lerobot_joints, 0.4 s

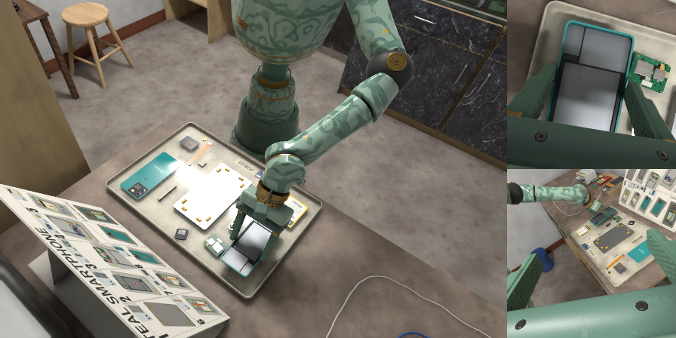R joints 50 45 -34 118 -88 70 -48, 406 -69 435, 3 95 -30, 99 -7 -10, 110. L joints 14 64 -31 75 60 -46 -132, 448 591 49, 47 22 -86, 42 -91 -1, 73. Torso joints 453. Camera 662 890 748, -36 -53 -77, -86 50 6
{"right_j1.pos": 50.0, "right_j2.pos": 44.8, "right_j3.pos": -33.8, "right_j4.pos": 117.6, "right_j5.pos": -88.0, "right_j6.pos": 69.9, "right_j7.pos": -47.6, "right_grip.pos": 100, "left_j1.pos": 13.6, "left_j2.pos": 63.9, "left_j3.pos": -30.8, "left_j4.pos": 75.4, "left_j5.pos": 60.4, "left_j6.pos": -46.5, "left_j7.pos": -131.9, "left_grip.pos": 66, "t1.pos": 452.5}

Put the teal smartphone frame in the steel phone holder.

{"right_j1.pos": 50.1, "right_j2.pos": 44.8, "right_j3.pos": -33.8, "right_j4.pos": 117.6, "right_j5.pos": -88.0, "right_j6.pos": 69.9, "right_j7.pos": -47.5, "right_grip.pos": 100, "left_j1.pos": 12.1, "left_j2.pos": 62.8, "left_j3.pos": -30.5, "left_j4.pos": 92.0, "left_j5.pos": 52.2, "left_j6.pos": -59.5, "left_j7.pos": -112.9, "left_grip.pos": 57, "t1.pos": 452.3}
